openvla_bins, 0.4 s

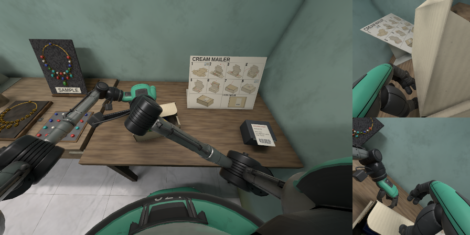R -128 -50 447, -12 25 96, -23 -95 22, 51, tips 15 14 125, 24 79 125, 6 80 125, -10 40 66, -21 39 59. L -184 -49 672, 29 54 79, -90 43 3, 13, tips 15 -33 124, 25 -62 126, 6 -61 126, -10 -40 66, -21 -39 60. Base. Head -7 49. Camera 570, 1 -61 -79

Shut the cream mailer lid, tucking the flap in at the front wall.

128 126 127 125 128 127 135 128 128 128 128 128 128 128 128 128 128 128 128 128 128 128 128 128 128 128 128 128 35 128 128 128 128 128 128 128 128 128 128 128 128 128 128 128 128 128 128 128 128
